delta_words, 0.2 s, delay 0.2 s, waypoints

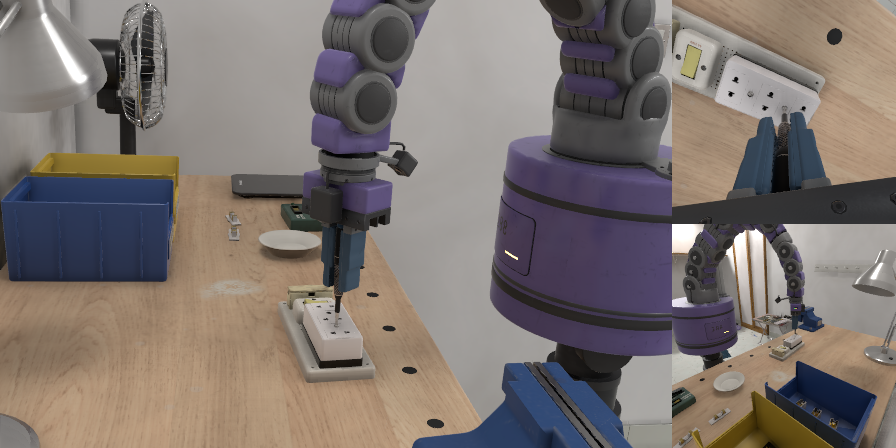R 26 328 852, 0 100 -1, 76 -1 -65, 14. Base. Camera 443, 2 29 96, 100 -6 0

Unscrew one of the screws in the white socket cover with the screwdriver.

R left 3 down 3 away 1 ccw 55 close 9 B500500500
